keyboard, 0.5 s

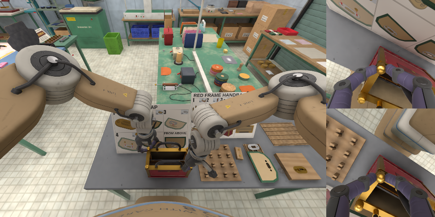R 121 571 174, 0 100 -1, -86 -1 -51, 12, tips 0 -15 145, 0 14 146. L -71 572 256, -1 100 0, 86 0 51, 12, tips 0 15 145, 0 -13 145. Base. Head 0 48. Camera 732, 0 74 67, 100 0 0

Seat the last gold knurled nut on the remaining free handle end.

R> r5 w1 x12 thumb 0 -13 5 index 0 19 8 L> r5 x12 thumb 0 11 4 index 0 -19 8
